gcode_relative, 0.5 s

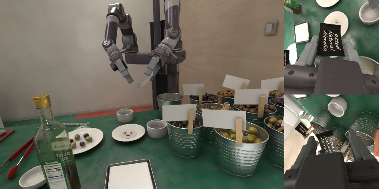R 500 168 240, 19 69 -70, -75 -35 -56, 71. L 472 277 252, 62 -22 -75, -76 -40 -52, 57. Camera 1052 690 376, -75 -60 -29, -61 79 -7

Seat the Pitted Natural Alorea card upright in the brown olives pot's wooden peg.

T1 G91 G1 X7.3 Y41.8 Z-5.7 A0.2 B0.0 C2.5 S71.4
T2 G91 G1 X-2.2 Y-3.7 Z-1.1 A2.0 B0.4 C-3.6 S55.4
